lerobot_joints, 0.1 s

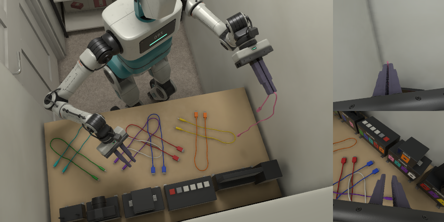R joints -3 61 24 122 67 -82 8, 474 -418 972, 63 11 -77, 17 -98 0, 18. L joints 88 3 -26 85 19 -91 23, 663 67 1371, 94 -20 -26, -21 -98 0, 3. Torso joints 341. Base. Camera 738 -526 2255, -25 28 -93, 64 76 5
{"right_j1.pos": -3.4, "right_j2.pos": 60.9, "right_j3.pos": 24.5, "right_j4.pos": 121.8, "right_j5.pos": 66.6, "right_j6.pos": -81.5, "right_j7.pos": 8.3, "right_grip.pos": 14, "left_j1.pos": 88.1, "left_j2.pos": 2.9, "left_j3.pos": -26.0, "left_j4.pos": 85.5, "left_j5.pos": 18.9, "left_j6.pos": -91.2, "left_j7.pos": 23.4, "left_grip.pos": 2, "t1.pos": 340.7, "forward.pos": 0.0, "left.pos": 0.0, "turn_left.pos": 0.0}

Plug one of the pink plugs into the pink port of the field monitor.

{"right_j1.pos": -3.4, "right_j2.pos": 60.9, "right_j3.pos": 24.4, "right_j4.pos": 121.7, "right_j5.pos": 66.6, "right_j6.pos": -81.5, "right_j7.pos": 8.3, "right_grip.pos": 14, "left_j1.pos": 88.1, "left_j2.pos": 2.9, "left_j3.pos": -26.0, "left_j4.pos": 85.5, "left_j5.pos": 18.9, "left_j6.pos": -91.2, "left_j7.pos": 23.4, "left_grip.pos": 0, "t1.pos": 340.8, "forward.pos": 0.0, "left.pos": 0.0, "turn_left.pos": 0.0}
